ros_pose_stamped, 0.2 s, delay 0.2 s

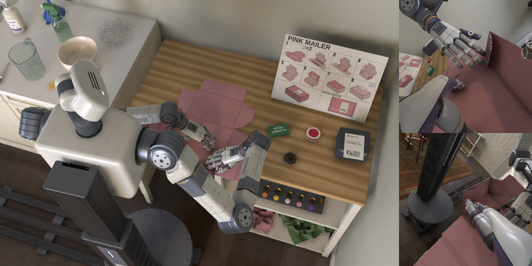R 273 -375 819, 0 -1 -100, -20 98 0, 30, tips 56 104 74, 26 144 97, 3 153 101, -17 145 98, -39 121 88. L 352 -210 815, 1 -3 -100, 5 100 -3, 96, tips 15 13 122, 21 -104 125, 4 -107 125, -12 -107 121, -28 -105 102. Base. Camera -504 -559 2399, 49 19 -85, 26 -96 -7
right_pose: {position: {x: 0.2730, y: -0.3750, z: 0.8185}, orientation: {x: 0.099, y: -0.995, z: 0.003, w: 0.002}}
right_gripper: {position: 0.0300}
right_thumb: {thumb_x: 0.0559, thumb_y: 0.1036, thumb_z: 0.0739}
right_index: {index_x: 0.0265, index_y: 0.1437, index_z: 0.0970}
right_middle: {middle_x: 0.0034, middle_y: 0.1535, middle_z: 0.1015}
right_ring: {ring_x: -0.0173, ring_y: 0.1450, ring_z: 0.0977}
right_little: {little_x: -0.0393, little_y: 0.1207, little_z: 0.0881}
left_pose: {position: {x: 0.3519, y: -0.2099, z: 0.8146}, orientation: {x: 0.025, y: 1.000, z: -0.016, w: 0.008}}
left_gripper: {position: 0.0960}
left_thumb: {thumb_x: 0.0155, thumb_y: 0.0131, thumb_z: 0.1221}
left_index: {index_x: 0.0210, index_y: -0.1043, index_z: 0.1247}
left_middle: {middle_x: 0.0044, middle_y: -0.1067, middle_z: 0.1250}
left_ring: {ring_x: -0.0124, ring_y: -0.1074, ring_z: 0.1214}
left_little: {little_x: -0.0282, little_y: -0.1045, little_z: 0.1021}
base: {forward: 0.0000, left: 0.0000, turn_left: 0.000}

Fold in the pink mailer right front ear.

right_pose: {position: {x: 0.2705, y: -0.3946, z: 0.8217}, orientation: {x: 0.055, y: -0.999, z: 0.000, w: 0.002}}
right_gripper: {position: 0.0305}
right_thumb: {thumb_x: 0.0555, thumb_y: 0.1043, thumb_z: 0.0741}
right_index: {index_x: 0.0270, index_y: 0.1442, index_z: 0.0961}
right_middle: {middle_x: 0.0044, middle_y: 0.1538, middle_z: 0.1013}
right_ring: {ring_x: -0.0172, ring_y: 0.1450, ring_z: 0.0977}
right_little: {little_x: -0.0399, little_y: 0.1230, little_z: 0.0850}
left_pose: {position: {x: 0.3510, y: -0.2084, z: 0.8022}, orientation: {x: 0.026, y: 1.000, z: -0.008, w: 0.003}}
left_gripper: {position: 0.0883}
left_thumb: {thumb_x: 0.0154, thumb_y: 0.0077, thumb_z: 0.1233}
left_index: {index_x: 0.0211, index_y: -0.1059, index_z: 0.1240}
left_middle: {middle_x: 0.0044, middle_y: -0.1080, middle_z: 0.1269}
left_ring: {ring_x: -0.0123, ring_y: -0.1072, ring_z: 0.1214}
left_little: {little_x: -0.0288, little_y: -0.1054, little_z: 0.1017}
base: {forward: 0.0000, left: -0.0001, turn_left: 0.000}
